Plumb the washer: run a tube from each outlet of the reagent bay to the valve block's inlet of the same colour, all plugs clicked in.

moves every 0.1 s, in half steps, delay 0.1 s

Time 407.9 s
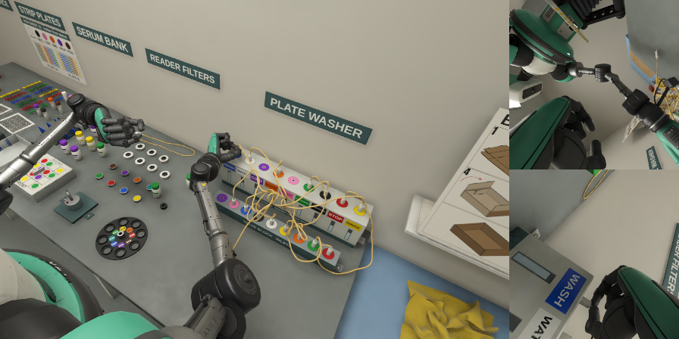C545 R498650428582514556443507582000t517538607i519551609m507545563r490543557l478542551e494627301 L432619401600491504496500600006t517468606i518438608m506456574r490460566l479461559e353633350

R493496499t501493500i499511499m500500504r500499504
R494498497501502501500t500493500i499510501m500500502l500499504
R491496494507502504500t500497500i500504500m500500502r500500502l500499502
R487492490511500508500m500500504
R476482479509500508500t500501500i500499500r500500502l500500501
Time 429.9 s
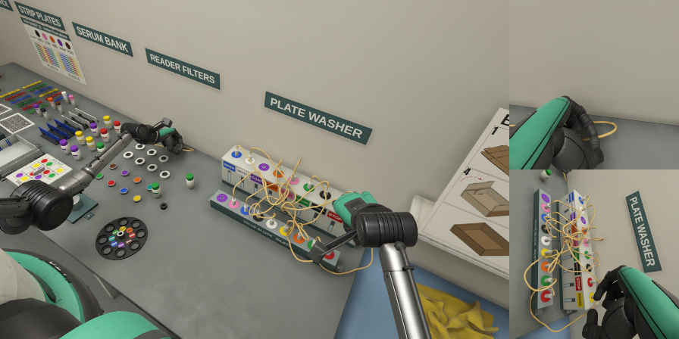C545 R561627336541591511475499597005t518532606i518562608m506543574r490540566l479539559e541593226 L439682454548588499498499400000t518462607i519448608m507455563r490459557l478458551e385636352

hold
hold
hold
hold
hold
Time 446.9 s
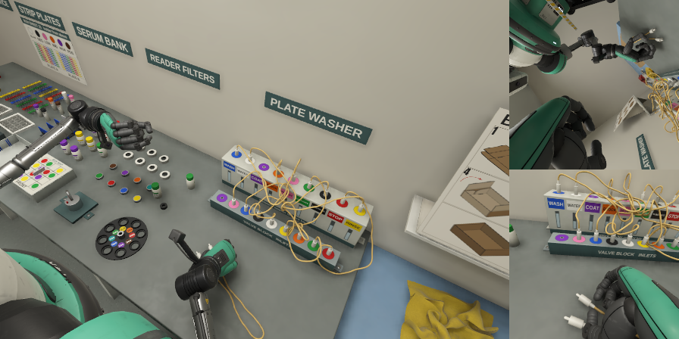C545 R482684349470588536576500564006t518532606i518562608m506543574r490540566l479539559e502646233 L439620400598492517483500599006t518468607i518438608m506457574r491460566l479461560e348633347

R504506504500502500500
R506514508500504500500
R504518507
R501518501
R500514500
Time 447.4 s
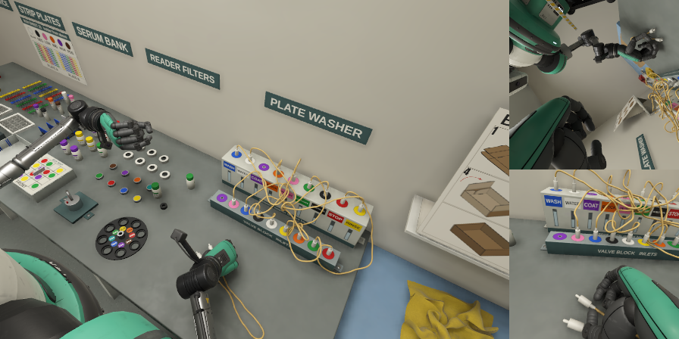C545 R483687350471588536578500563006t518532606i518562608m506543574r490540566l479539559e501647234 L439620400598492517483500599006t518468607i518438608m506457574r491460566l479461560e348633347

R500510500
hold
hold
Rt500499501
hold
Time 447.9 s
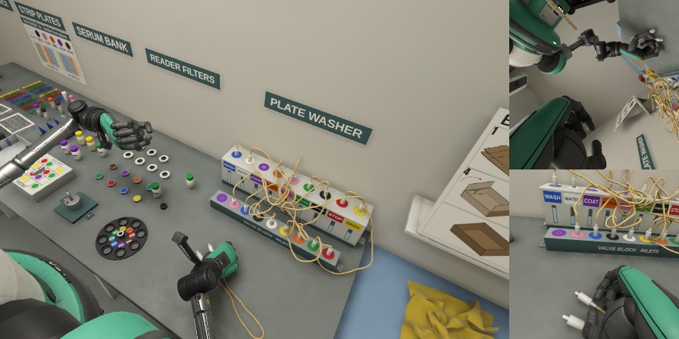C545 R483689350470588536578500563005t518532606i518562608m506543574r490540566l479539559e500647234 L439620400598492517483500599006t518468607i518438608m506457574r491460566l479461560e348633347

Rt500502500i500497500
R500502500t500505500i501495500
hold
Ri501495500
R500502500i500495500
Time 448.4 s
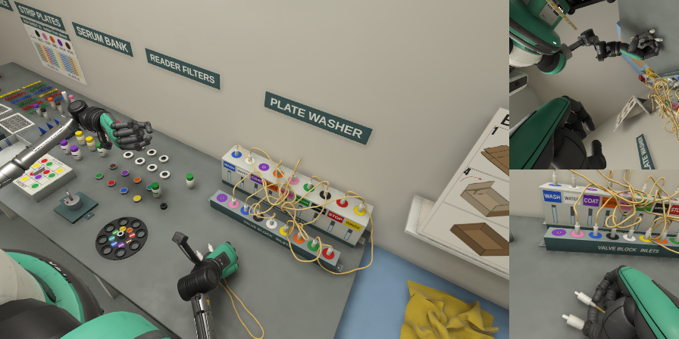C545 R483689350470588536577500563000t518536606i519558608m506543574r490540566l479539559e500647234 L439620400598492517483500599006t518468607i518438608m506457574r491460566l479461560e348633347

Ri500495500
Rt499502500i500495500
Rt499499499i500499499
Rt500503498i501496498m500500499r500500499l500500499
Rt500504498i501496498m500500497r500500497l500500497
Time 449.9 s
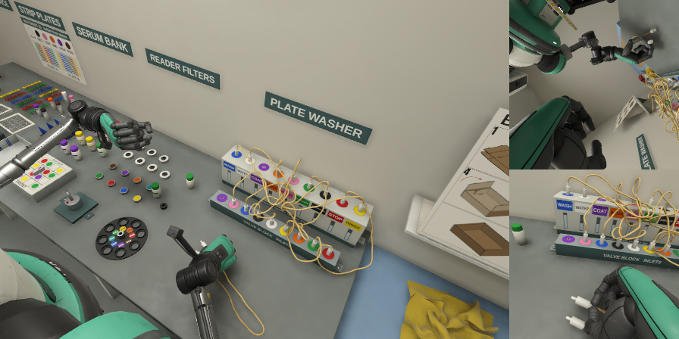C545 R480681351468590531570500572000t518537606i519552608m507544568r490541560l478540555e504646236 L438620400598492517483500599006t518468607i518438608m506457574r491460566l479461560e348633347

R444440537501420499500m500500497
R452456560499424482500t501511494i502490493m500500498r500501499
R466476588496432456500t501512494i502489493
R478492608497440435500t501512493m500500501
R485498615501446422500t502513493i502488492
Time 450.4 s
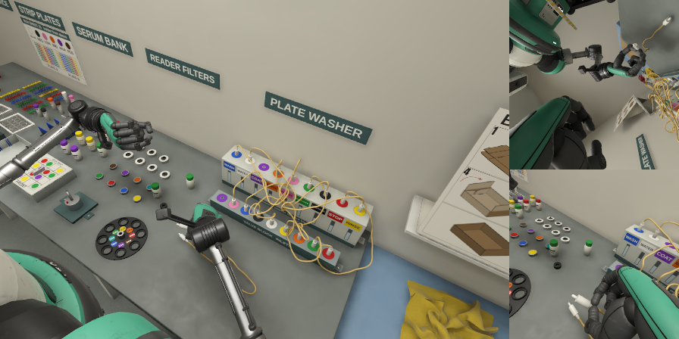C545 R468669362467594506512498599000t517538606i520552608m507544565r490542558l478541553e517638260 L439619400598492517483500599006t518468607i518438608m506457574r491460566l479461560e348633347

R498498605508454418500t502513492i502487491
R516492583515462414500t502514492
R531486559522470412500e490458561
R547480538528478412500t502515491i503486490e503466534
R555478527532484416500e509476514
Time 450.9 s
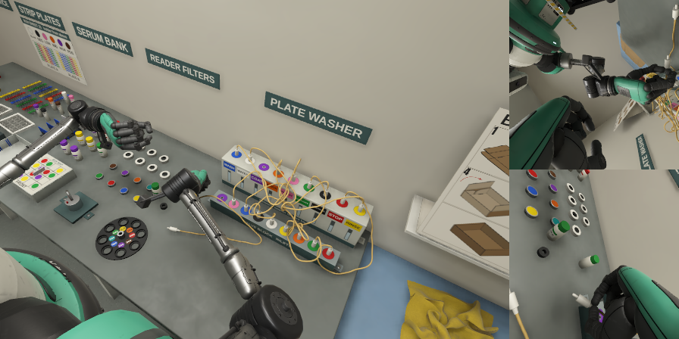C545 R472667387538592512471500596000t517538606i519552608m507544566r490542558l478541553e512627290 L438620401598492517483500599006t518468607i518438608m506457574r491460566l479461560e348633347

R558482524532486422500t502516490i503485489m500501499r500500499e511486506
R557488525528488432500t503517490i504484489e508490503
R551500528522492449500t503517489i504484488m500501498l500500499e503494503
R541506530515494467500t502515491i503486490r500501498
R528512523507498484500t501510495i502490494m500500498l500501498
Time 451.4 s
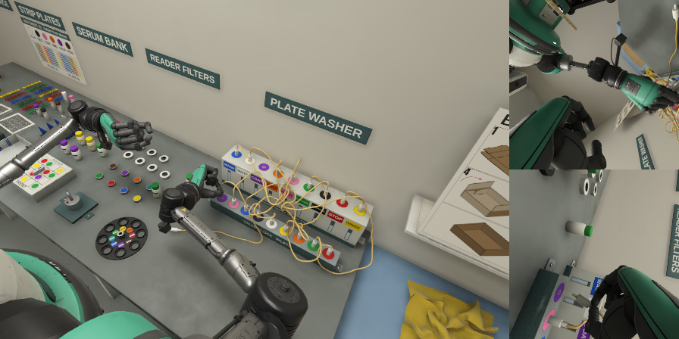C545 R488661395581545537459500591000t517538607i519552608m507545564r490542557l478541552e513623293 L439620400598492517483500599006t518468607i518438608m506457574r491460566l479461560e348633347

R516510513503500494500
R506504506
hold
hold
hold
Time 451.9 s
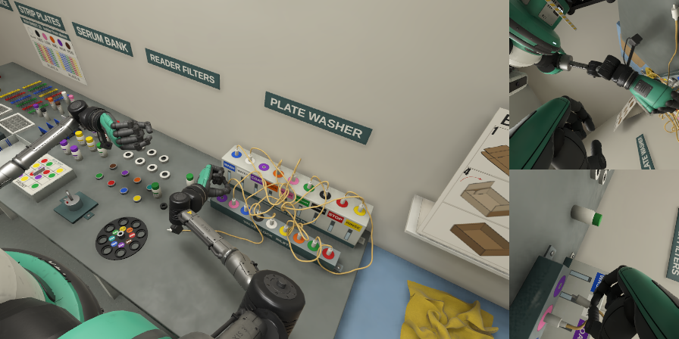C545 R493662399584537539458500591000t517538607i519552609m507545562r490543556l478542550e513623293 L439620400598492517483500599006t518468607i518438608m506457574r491460566l479461560e348632347

hold
hold
hold
hold
hold
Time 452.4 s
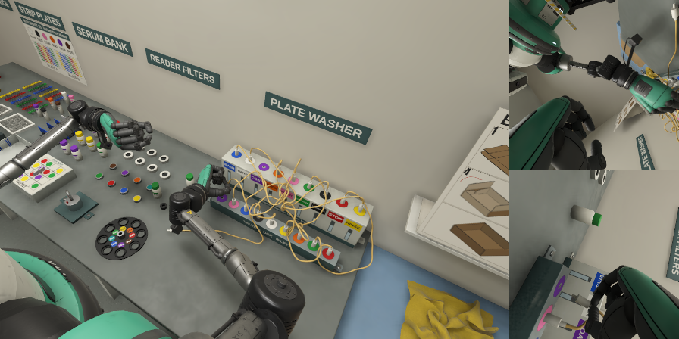C545 R493662399584538539458500591000t517538607i519552609m507545562r490543556l478542550e513623293 L439620400598492517483500599006t518468607i518438608m506457574r491460566l479461560e348632347

hold
hold
hold
hold
hold
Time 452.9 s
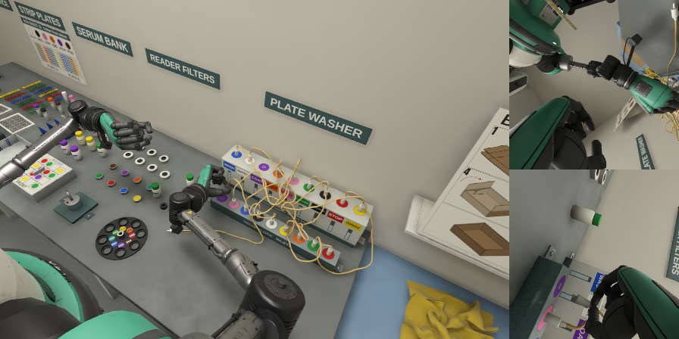C545 R493662399584538539458500591000t517538607i519552609m507545562r490543556l478542550e513623293 L439620400598492517483500599006t518468607i518438608m506457574r491460566l479461560e348632347

hold
hold
hold
hold
hold
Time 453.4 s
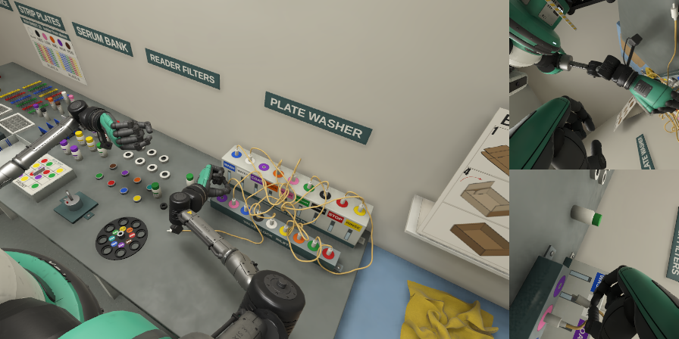C545 R493662399584538539458500591000t517538607i519552609m507545562r490543556l478542550e513623293 L439620400598492517483500599006t518468607i518438608m506457574r491460566l479461560e348632347

hold
hold
hold
R493506499503500497500
R487512499506500494500
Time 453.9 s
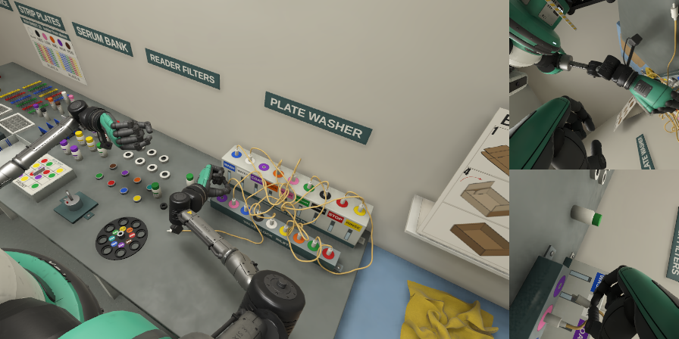C545 R493662399584538539458500591000t517538607i519552609m507545562r490543556l478542550e513623293 L439620400598492517483500599006t518468607i518438608m506457574r491460566l479461560e348632347

R489514497506500494500
R493512499504500496500
R496512499
R499514499
R500512500
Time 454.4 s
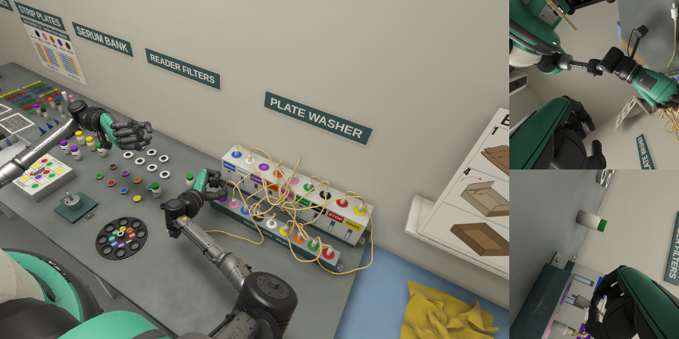C545 R490666398586533540458498591000t517538607i519552609m507545562r490543556l478542550e510625294 L439620400598492517483500599006t518468607i518438608m506457574r491460566l479461560e348632347

R500510500
R499508499
R499506499
R499504499
R499504499t502512493i502488492
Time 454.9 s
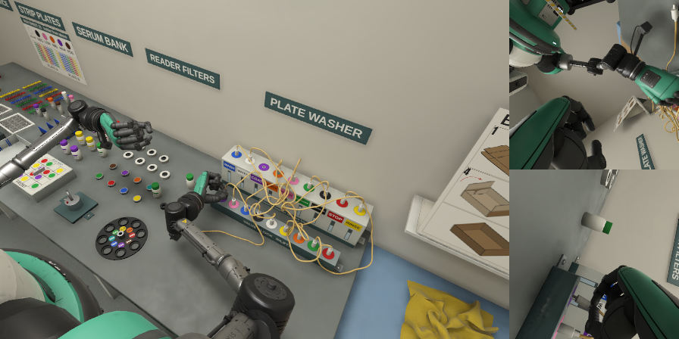C545 R490668398586533540458498591000t517537607i519552609m507545562r490543556l478542550e509626293 L439620400598492517483500599006t518468607i518438608m506457574r491460566l479461560e348632347

R494504497t502514492i502487491
R490504496t503516490i503485489
R487504493t503518489i503483488
R486506492t504520487i504482486
R487508493t504521486i504481485
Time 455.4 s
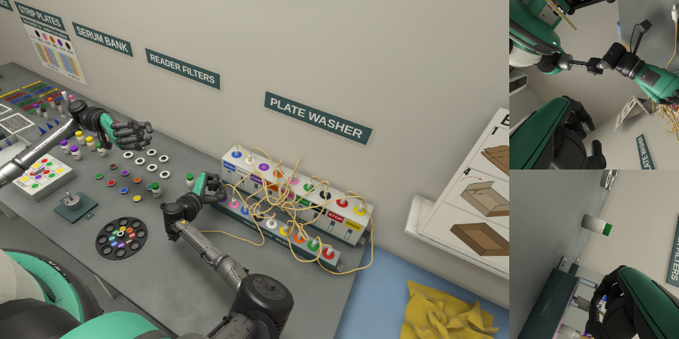C545 R489668397586533540458498591000t516538607i519552609m507545562r490543556l478542550e509626293 L439620400598492517483500599006t518468607i518438608m506457574r491460566l479461560e348632347

R493512496
hold
hold
hold
hold
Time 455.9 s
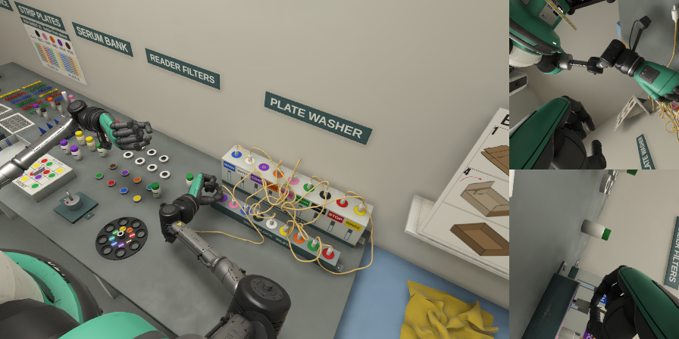C545 R487669397585533541458498591000t515538607i519553610m507545562r490543556l478542550e508627293 L438619400598492517483500599006t518468607i518438608m506457574r491460566l479461560e348632347

R503512497
R504518496
R506522494
R507526496
R508530494
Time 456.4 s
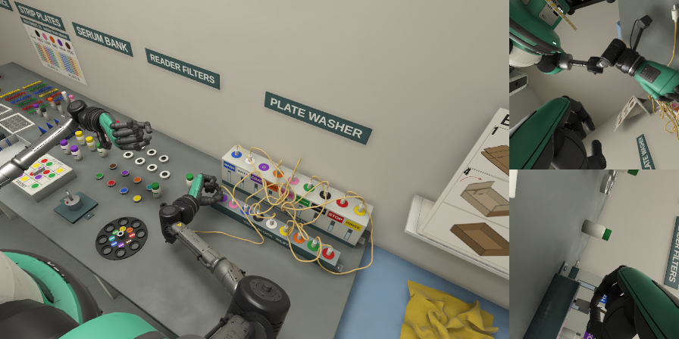C545 R487669397585532541458497591000t515538607i519553610m507545562r490543556l478542550e507627293 L438619400598492517483500599006t518468607i518438608m506457574r491460566l479461560e348632347

R507528496
R506526494
hold
hold
hold
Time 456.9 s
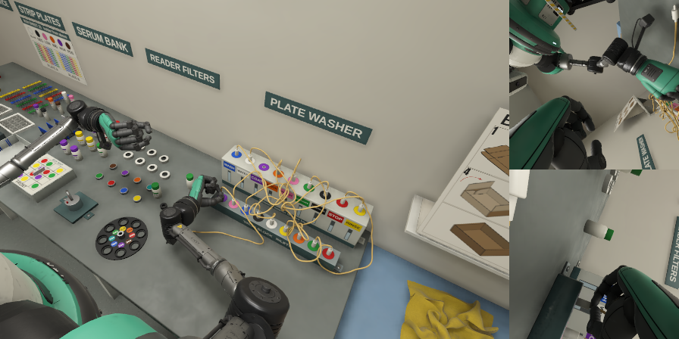C545 R488670397585532541458497591000t515538607i519553610m507545562r490543556l478542550e507627293 L438619400598492517483500599006t518468607i518438608m506457574r491460566l479461560e348632347

R504516499
R503506503
R500498506e500494508
R500494506e500492508
R499494504
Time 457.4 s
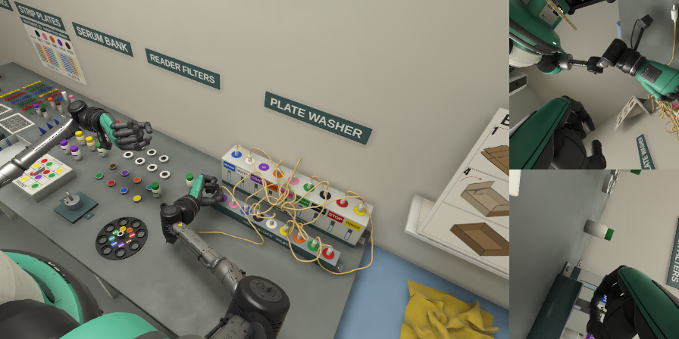C545 R488670397585533540458498591000t515538607i519553610m507545562r490543556l478542550e507627293 L439620400598492517483500599006t518468607i518438608m506457574r491460566l479461560e348633347

hold
hold
hold
hold
hold
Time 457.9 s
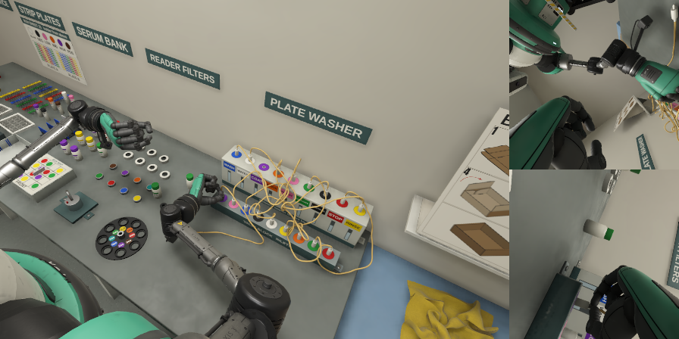C545 R488670397586533540458498591000t516538607i519552609m507545562r490543556l478542550e507626294 L439619400598492517483500599006t518468607i518438608m506457574r491460566l479461560e348632347

hold
hold
hold
hold
hold
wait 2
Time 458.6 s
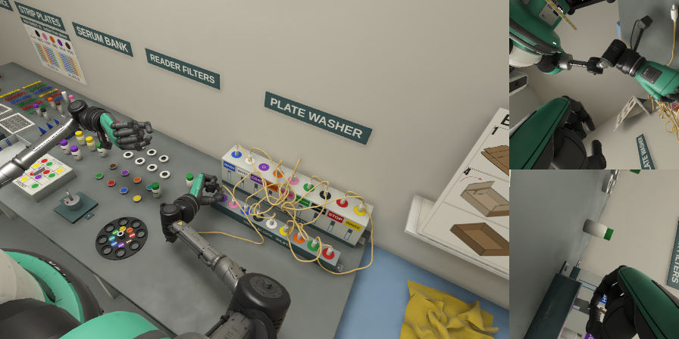C545 R488669397586533540458498591000t516538607i519552610m507545562r490543556l478542550e507626294 L439619400598492517483500599006t518468607i518438608m506457574r491460566l479461560e348632347

hold
hold
hold
hold
hold
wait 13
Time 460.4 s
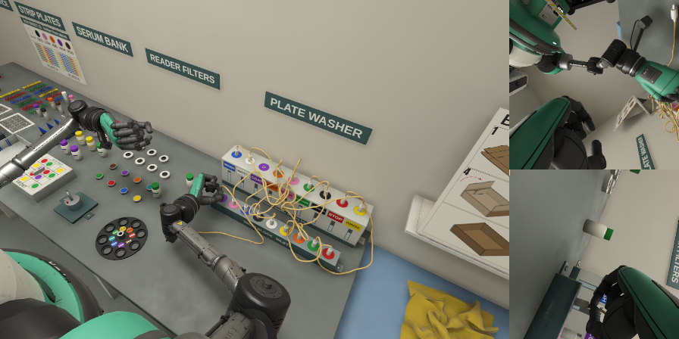C545 R488669397586533540458498591000t516538607i519552610m507545562r490543556l478542550e507626294 L439620400598492517483500599006t518468607i518438608m506457574r491460566l479461560e348632347

hold
hold
hold
hold
hold
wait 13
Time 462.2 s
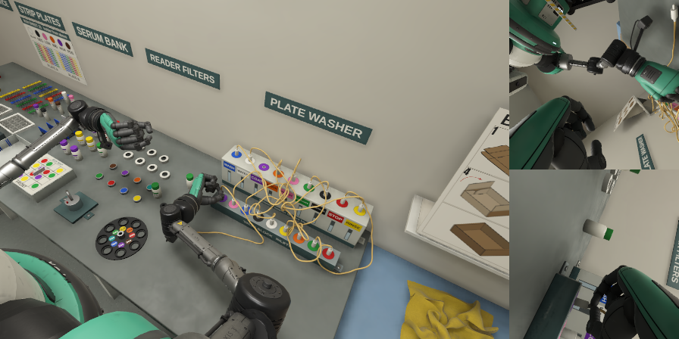C545 R488669397586533540458498591000t515538607i519552610m507545562r490543556l478542550e507626294 L439620400598492517483500599006t518468607i518438608m506457574r491460566l479461560e348632347

hold
hold
hold
hold
hold
hold
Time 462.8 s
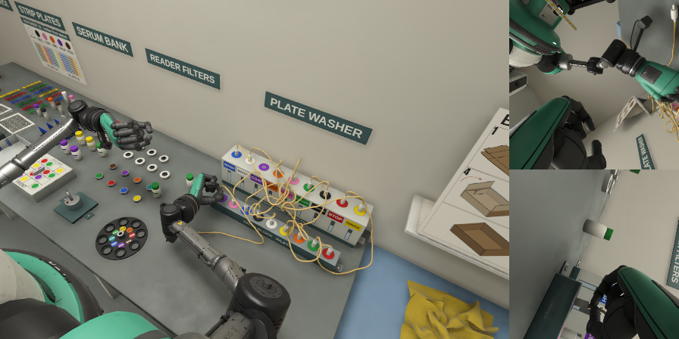C545 R488669397586533540458498591000t515538607i519552610m507545562r490543556l478542550e507626294 L439620400598492517483500599006t518468607i518438608m506457574r491460566l479461560e348632347

hold
hold
hold
hold
hold
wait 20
